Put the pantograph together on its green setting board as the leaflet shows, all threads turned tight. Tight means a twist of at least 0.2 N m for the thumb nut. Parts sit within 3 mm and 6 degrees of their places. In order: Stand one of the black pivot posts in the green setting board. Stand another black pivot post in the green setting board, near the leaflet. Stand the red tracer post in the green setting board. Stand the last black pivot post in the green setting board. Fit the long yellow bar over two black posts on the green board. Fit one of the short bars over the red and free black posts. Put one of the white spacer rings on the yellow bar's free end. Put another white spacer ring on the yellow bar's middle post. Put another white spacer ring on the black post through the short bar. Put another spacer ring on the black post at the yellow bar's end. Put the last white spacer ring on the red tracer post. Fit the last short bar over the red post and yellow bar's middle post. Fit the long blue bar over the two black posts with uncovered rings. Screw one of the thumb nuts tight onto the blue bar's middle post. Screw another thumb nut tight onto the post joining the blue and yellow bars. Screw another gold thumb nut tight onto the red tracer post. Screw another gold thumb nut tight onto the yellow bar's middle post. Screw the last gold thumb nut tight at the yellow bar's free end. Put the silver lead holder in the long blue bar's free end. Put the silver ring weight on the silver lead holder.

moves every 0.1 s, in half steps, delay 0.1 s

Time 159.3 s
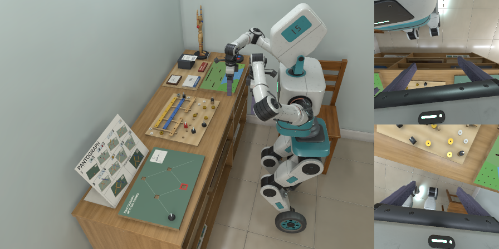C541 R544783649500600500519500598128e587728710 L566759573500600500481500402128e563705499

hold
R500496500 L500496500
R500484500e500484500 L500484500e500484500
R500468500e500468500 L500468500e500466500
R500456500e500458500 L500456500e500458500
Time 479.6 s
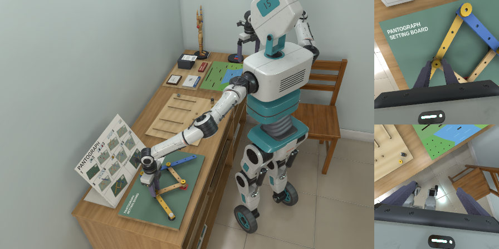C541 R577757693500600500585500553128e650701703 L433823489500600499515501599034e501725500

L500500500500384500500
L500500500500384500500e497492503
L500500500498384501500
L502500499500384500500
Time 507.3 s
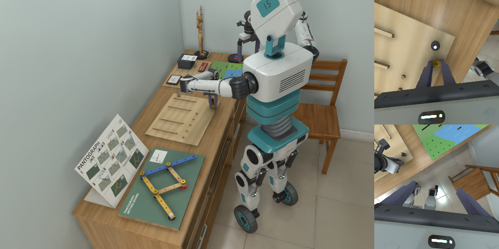C541 R576757693500600500585500553128e650702703 L517830667500600500599500513025e480740605

L500444500
L497438499500498500500
L495440493500496500500
L487454479497484499500
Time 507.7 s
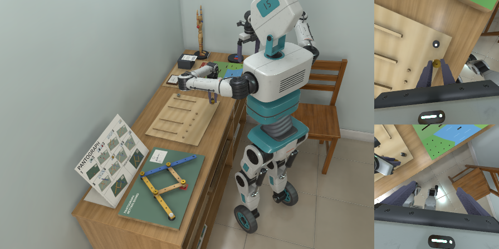C541 R577757693500600500585500553128e650702703 L517819667500600501599500514025e479736604

L476470463497470499500
L461486438500452500500e467484436
L446496418500436500500
L438500404497426499500
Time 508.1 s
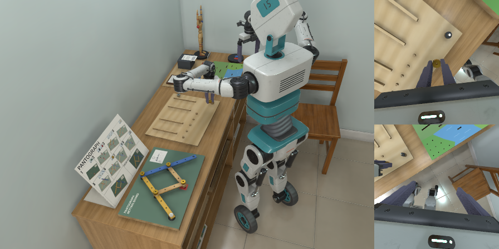C541 R577757693500600500585500553128e650702703 L510813656500600501591500542025e473731595

L433500396497420499500
L432500394498416501500
L431500392498416501500
L431500392498416501500
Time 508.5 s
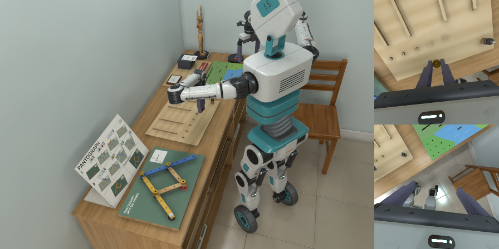C541 R576757693500600500585500553128e650702703 L495813633500600501549499587025e467730569

L430500395498416501500
L430502395498418501500
L432502394497418499500
L432500394499416498500
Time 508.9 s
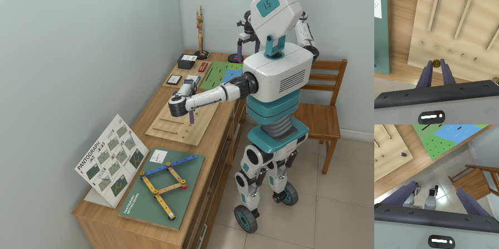C541 R576757693500600500585500553128e650702703 L480813610500600500486500599025e470727540

L431500392498416501500
L429500393498418501500
Re500500500 L430500395498418501500e552486428
L432500394500416500500e552492437
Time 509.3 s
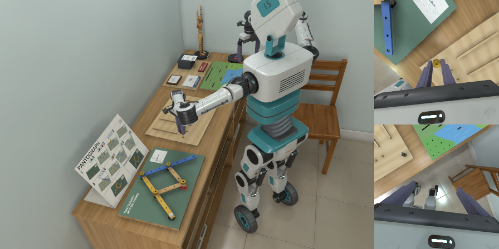C541 R577757693500600500585500553128e650702703 L462813583500600500424500565025e484721515

L432500394500416500500e546492450
L429500393498418501500e538492462
L430500395498418501500e531492472
L432500394498418501500e524496479
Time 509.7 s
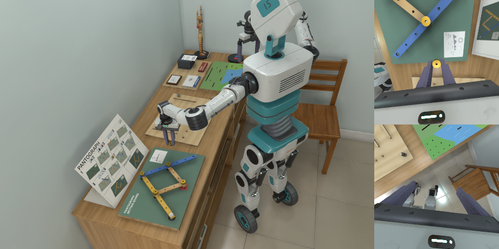C541 R577757693500600500585500553128e650702703 L449813562501600501401500513025e491720507

L432498394498418501500e514502488
L430500395498416501500e505502496
L430500395498416501500e500506500
L433500396498420501500
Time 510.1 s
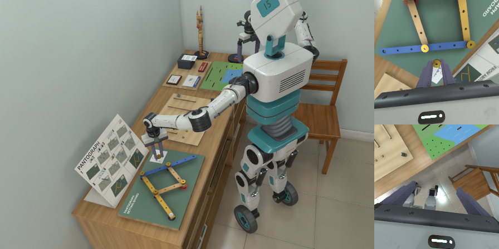C541 R577757693500600500585500553128e650702703 L433813538501600501413501450025e495720504

L436500399498424501500
L443502415499434503500
L455504434497448503500
L471508458496466502500
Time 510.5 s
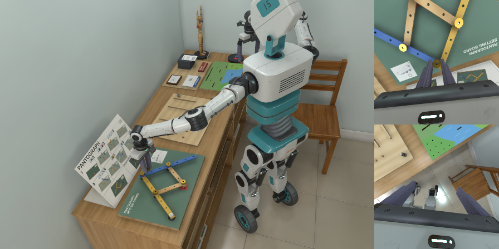C541 R576757693500600500585500553128e650702703 L420814518500600501452501412025e491722508

L484514476498482501500
L492514490
L497508497
L500504500500500500500
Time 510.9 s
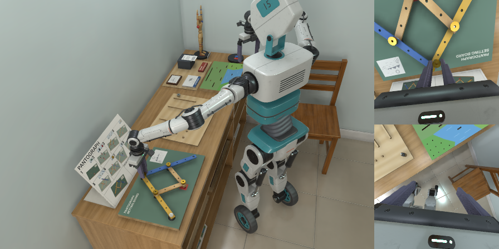C541 R576757693500600500585500553128e650702703 L417816513500600500464500407025e487723511

hold
L501500502
hold
B500500501
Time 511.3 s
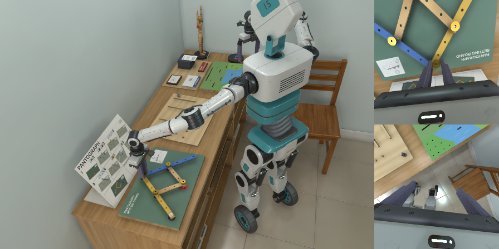C541 R576757693500600500585500553128e650702703 L417817514500600500464500407025e487723511

B500500510
B500500525
L501500497 B500500542
R497500499 L500500496 B500500554
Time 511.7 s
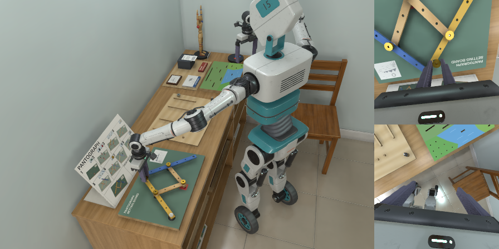C541 R569757691500600500581500559128e641702706 L423816500500600500471500404025e493723503

L500500496 B500500561
L502500499 B500500563
R500500500 B500500558
L500500500 B500500548
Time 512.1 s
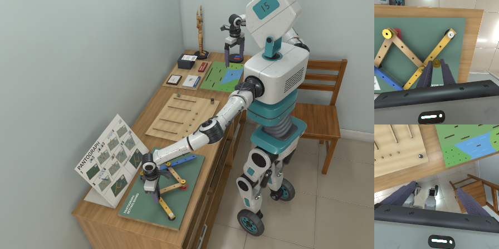C541 R551757684500600500570500572128e623702711 L440817471500600500487500401025e506723488

B500500534
L499500503 B500500517
R503500501 L498498505
L497498503
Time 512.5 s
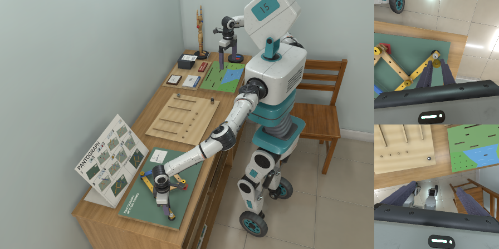C541 R543757679500600500563500578128e609702712 L450817458500600500496500400025e518723478

hold
hold
hold
hold
hold
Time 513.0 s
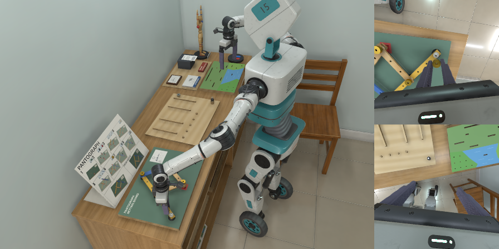C541 R544757679500600500563500577128e610702712 L449817458500600500495500400025e517723479

hold
L504504500
L506508500
L506508500
L508506499
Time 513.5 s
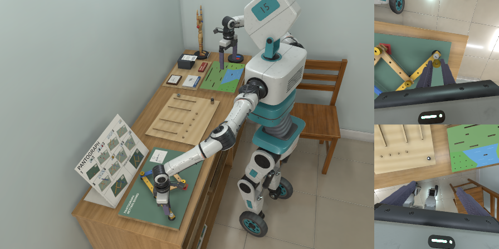C541 R544757679500600500563500577128e610702712 L450818458500600500495500400025e517722478

L508508499
L508508499
L508508499
L506506500
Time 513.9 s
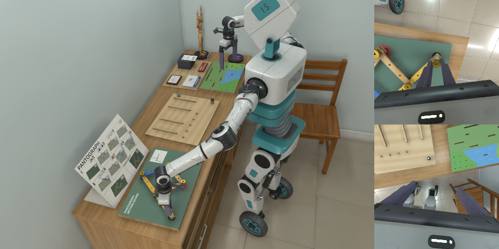C541 R543757679500600500563500577128e610702712 L452819458500600500495500400025e518722478

L504506500
L504508500
L504508498
L502508499
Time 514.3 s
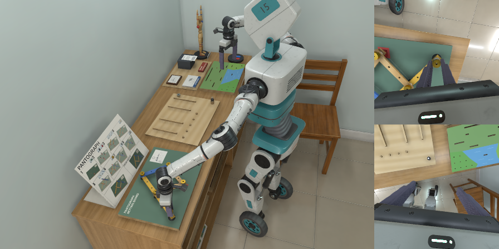C541 R543757679500600500563500577128e610702712 L453821458500600500495500400025e519722478

L500508500
L500508500
L500508500
L500508500
